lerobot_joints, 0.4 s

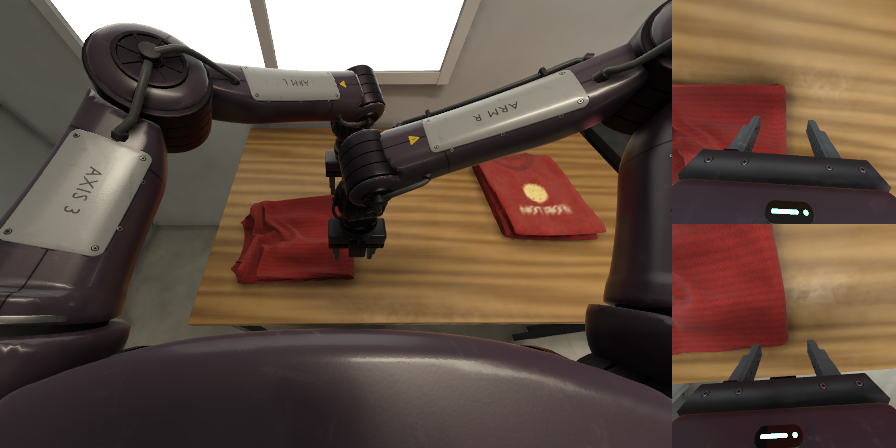R joints 114 19 -114 122 -65 11 10, 351 -41 107, 0 0 -100, 0 -100 0, 66. L joints 106 -5 -120 64 -68 28 -20, 549 -31 107, 0 0 -100, 0 -100 0, 66. Torso joints 696. Base. Head 0 57. Camera 126 -1 593, 54 0 -84, 0 -100 0
{"right_j1.pos": 113.5, "right_j2.pos": 18.8, "right_j3.pos": -113.9, "right_j4.pos": 121.8, "right_j5.pos": -65.2, "right_j6.pos": 10.6, "right_j7.pos": 10.4, "right_grip.pos": 60, "left_j1.pos": 106.0, "left_j2.pos": -4.7, "left_j3.pos": -119.8, "left_j4.pos": 64.1, "left_j5.pos": -68.3, "left_j6.pos": 27.6, "left_j7.pos": -19.9, "left_grip.pos": 60, "t1.pos": 696.2, "forward.pos": 0.0, "left.pos": 0.0, "turn_left.pos": 0.0, "pan.pos": 0.0, "tilt.pos": 57.4}

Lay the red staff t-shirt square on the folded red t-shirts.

{"right_j1.pos": 112.2, "right_j2.pos": 18.4, "right_j3.pos": -115.2, "right_j4.pos": 121.0, "right_j5.pos": -64.3, "right_j6.pos": 9.1, "right_j7.pos": 8.3, "right_grip.pos": 54, "left_j1.pos": 104.5, "left_j2.pos": -4.5, "left_j3.pos": -120.1, "left_j4.pos": 63.7, "left_j5.pos": -67.5, "left_j6.pos": 26.1, "left_j7.pos": -18.7, "left_grip.pos": 55, "t1.pos": 696.2, "forward.pos": 0.0, "left.pos": 0.0, "turn_left.pos": 0.0, "pan.pos": -0.1, "tilt.pos": 57.3}
